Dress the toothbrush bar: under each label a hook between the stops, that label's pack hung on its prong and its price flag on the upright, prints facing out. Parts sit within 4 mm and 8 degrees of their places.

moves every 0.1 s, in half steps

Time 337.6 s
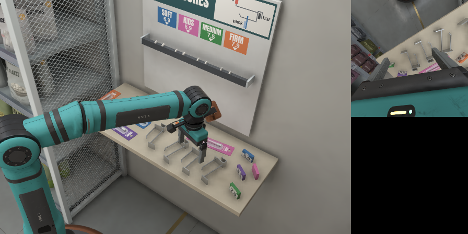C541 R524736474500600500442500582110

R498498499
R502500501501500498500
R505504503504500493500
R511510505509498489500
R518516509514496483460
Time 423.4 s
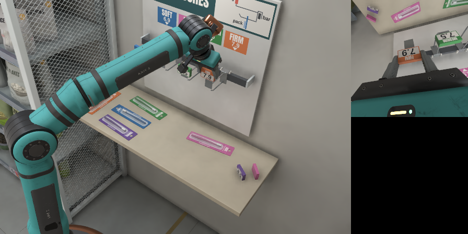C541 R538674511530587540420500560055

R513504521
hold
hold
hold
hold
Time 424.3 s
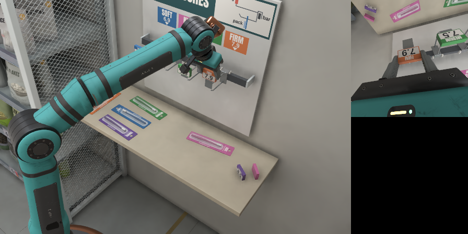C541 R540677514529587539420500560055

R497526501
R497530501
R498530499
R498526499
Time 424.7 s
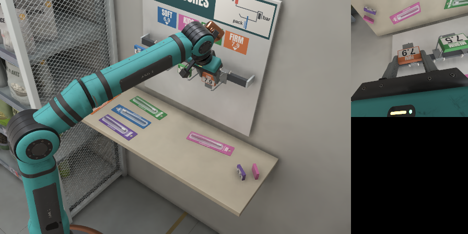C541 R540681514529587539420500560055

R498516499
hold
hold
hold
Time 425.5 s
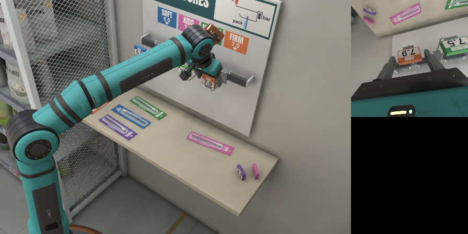C541 R540683514529587539420500560074

hold
hold
hold
R497484498
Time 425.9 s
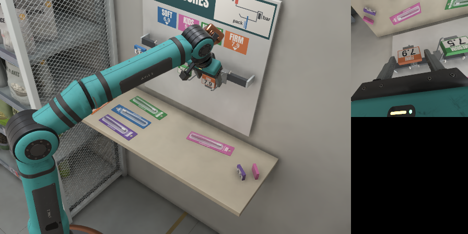C541 R540683514529587539420500560074

R494468494
R493448486
R494440472500496500460
R503458442497488501460
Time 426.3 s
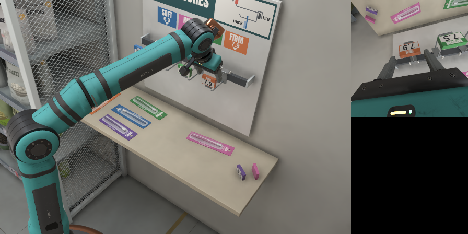C541 R539676512529587539419500559061

R514488413496480502460
R534528398493472503480
R549560401492470504500
R565586416492468504500
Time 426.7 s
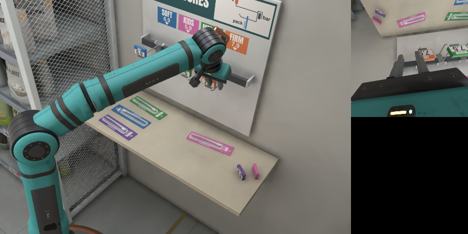C541 R545680497522589540412500548031

R577600431492468504500
R583608444493470503500
R586610454494470501500
R586614461494472501500
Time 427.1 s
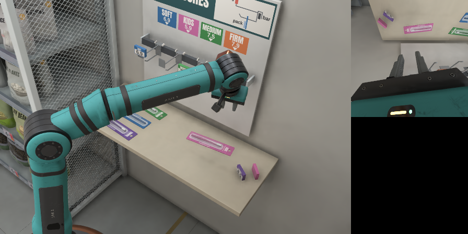C541 R558697489514591540405500532031

R584614467494472501500
R584618472494474501500
R582620475496474502500
R579622478497474501500
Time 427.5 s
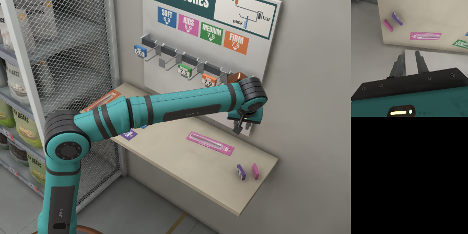C541 R571715485507592539402500518031

R580622481497474501500
R576624483496474499500
R575624485496474499500
R570628489496474499500
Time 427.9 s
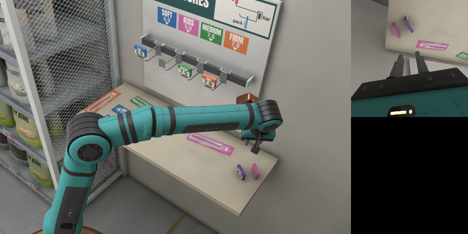C541 R583734482501592538400500504031

R566626491498476499500
R557620494498478499500
R548610496498482499500
R532594502498486499500
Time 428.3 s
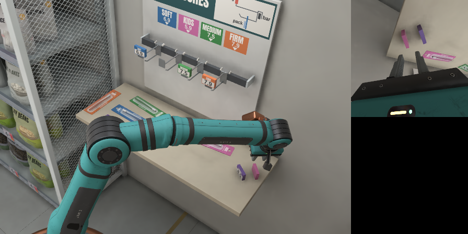C541 R592753482497593538400500493031

R520578506
R506556509
R502538508
R498522506
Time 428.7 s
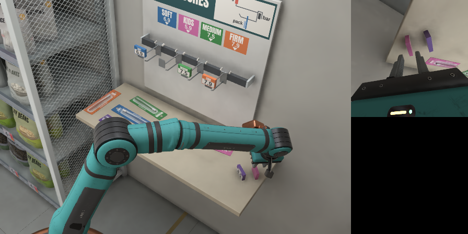C541 R594762483496593537400500490031

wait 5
R497496501
R496496502
hold
R496496502
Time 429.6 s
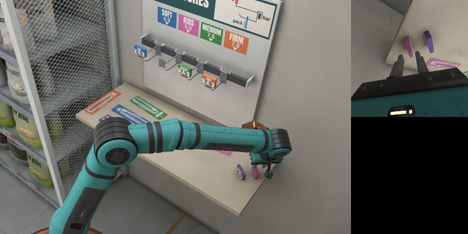C541 R594763483497593537400500490031

hold
hold
R496510502
R496524507
R496538509
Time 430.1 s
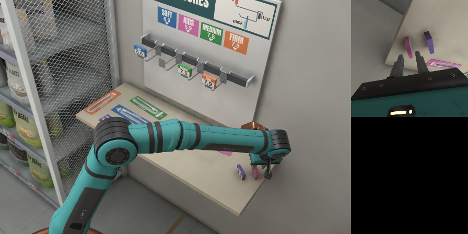C541 R594765484497593537400500490031

R495544511
R495542511
R496534509500502500500
hold
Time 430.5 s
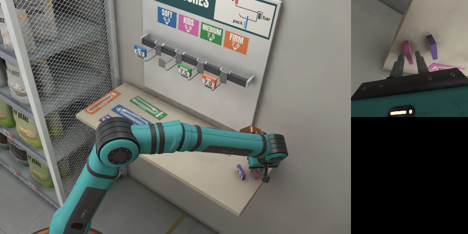C541 R593772485497593537400500491031

hold
R497502501500500500500
R497498501500500500479
R497498501
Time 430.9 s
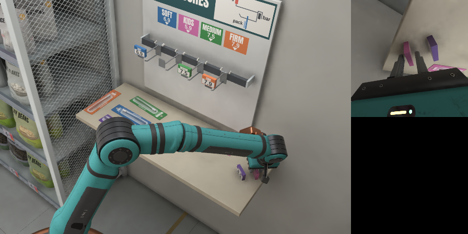C541 R593773485497593537400500491018

hold
hold
R497498501500500500497
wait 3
R497482501
R497466501
R497442501
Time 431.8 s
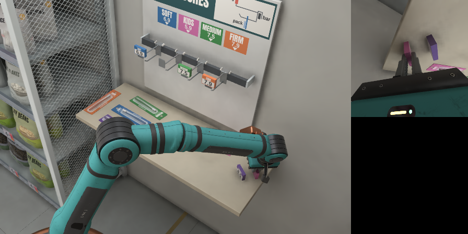C541 R593772486496593537400500491011

R493422500500504500500
R478402500499514502500
R462388499498528503500
R443380498495538504500
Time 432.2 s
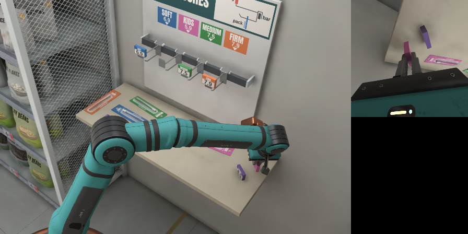C541 R591759485498593537400499497011

R435380497495546504500
R429384498495550504500
R427388497497552505500
R426392499497552505500
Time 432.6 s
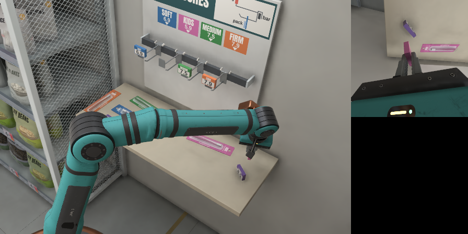C541 R582741485505594534402497522011

R423394500497552505500
R423398504497552505500
R422398506496552502500
R420402509496552502500
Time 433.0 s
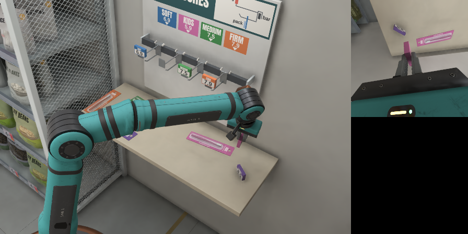C541 R570726485511595530412495548011

R418404511496552502500
R416406514498552503500
R414408517498552503500
R412412521496552502500
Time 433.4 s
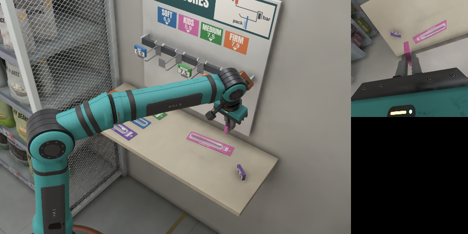C541 R558712487517595524429495570011

R407416525496552502500
R405420531497552501500
R404424537497552501500
R404428544496552499500
